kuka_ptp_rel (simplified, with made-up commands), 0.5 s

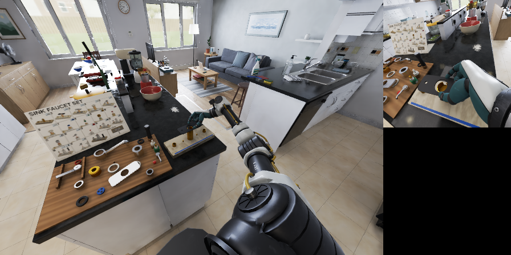R joints 31 55 64 95 -72 1, 526 -488 138, 10 73 -67, 99 -13 1, 27, tips 15 18 124, 16 74 125, 6 45 63, -11 43 56, -22 42 51. Torso joints 419. Base. Head -42 38. Camera 58 -63 624, 58 -52 -63, -67 -74 0

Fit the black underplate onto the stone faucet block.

PTP_REL {A1 0.16, A2 -0.52, A3 -0.89, A4 -0.24, A5 0.03, A6 -0.83}
GRIP(11.5)
